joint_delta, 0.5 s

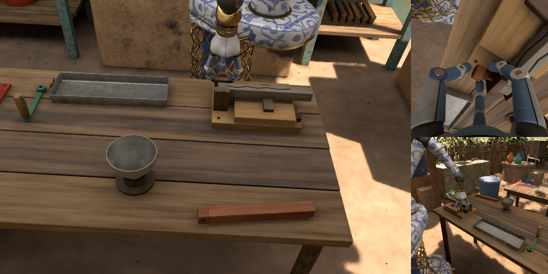R joints 50 30 -27 120 23 34 -46, 177 -372 850, -1 0 -100, 68 -73 0, 37, tips 0 -26 146, 23 14 147, -23 14 147. Torso joints 515. Base. Camera 796 -1110 1543, -47 52 -71, 71 71 5

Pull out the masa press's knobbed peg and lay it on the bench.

R499503500495500502503468t500524490i472483485m527485485 B500500500
